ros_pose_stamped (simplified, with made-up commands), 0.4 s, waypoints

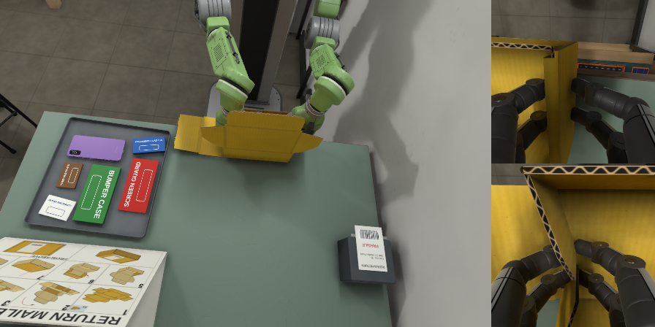R 529 -65 18, 0 0 -100, -4 100 0, 0, tips 18 -6 146, 18 8 146, -18 6 146, -18 -9 146. L 509 134 42, 0 -16 -99, -2 99 -16, 4, tips 18 4 141, 18 -17 143, -18 -17 143, -18 3 144. Base. Camera 976 -61 808, -41 6 -91, -7 99 10
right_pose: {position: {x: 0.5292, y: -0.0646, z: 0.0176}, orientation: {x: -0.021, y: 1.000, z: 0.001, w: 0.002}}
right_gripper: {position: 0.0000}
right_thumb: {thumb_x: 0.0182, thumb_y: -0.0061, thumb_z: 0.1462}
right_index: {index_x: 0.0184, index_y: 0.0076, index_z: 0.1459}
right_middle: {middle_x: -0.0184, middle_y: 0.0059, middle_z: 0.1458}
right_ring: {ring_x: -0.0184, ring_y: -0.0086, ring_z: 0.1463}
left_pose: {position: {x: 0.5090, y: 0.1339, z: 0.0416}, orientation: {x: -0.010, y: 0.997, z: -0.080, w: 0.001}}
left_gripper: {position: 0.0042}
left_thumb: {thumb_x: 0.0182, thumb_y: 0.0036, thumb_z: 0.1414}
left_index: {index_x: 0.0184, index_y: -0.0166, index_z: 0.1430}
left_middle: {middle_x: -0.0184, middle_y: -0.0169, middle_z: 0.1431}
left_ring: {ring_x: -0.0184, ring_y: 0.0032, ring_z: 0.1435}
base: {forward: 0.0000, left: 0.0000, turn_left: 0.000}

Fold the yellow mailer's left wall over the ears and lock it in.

right_pose: {position: {x: 0.5270, y: -0.0641, z: 0.0068}, orientation: {x: -0.023, y: 1.000, z: 0.002, w: -0.001}}
right_thumb: {thumb_x: 0.0181, thumb_y: -0.0078, thumb_z: 0.1462}
right_index: {index_x: 0.0184, index_y: 0.0092, index_z: 0.1459}
right_middle: {middle_x: -0.0184, middle_y: 0.0076, middle_z: 0.1459}
right_ring: {ring_x: -0.0184, ring_y: -0.0104, ring_z: 0.1463}
left_pose: {position: {x: 0.5097, y: 0.1318, z: 0.0415}, orientation: {x: -0.007, y: 0.997, z: -0.082, w: 0.000}}
left_gripper: {position: 0.0068}
left_thumb: {thumb_x: 0.0182, thumb_y: 0.0045, thumb_z: 0.1414}
left_index: {index_x: 0.0184, index_y: -0.0184, index_z: 0.1434}
left_middle: {middle_x: -0.0184, middle_y: -0.0187, middle_z: 0.1434}
left_ring: {ring_x: -0.0184, ring_y: 0.0049, ring_z: 0.1440}
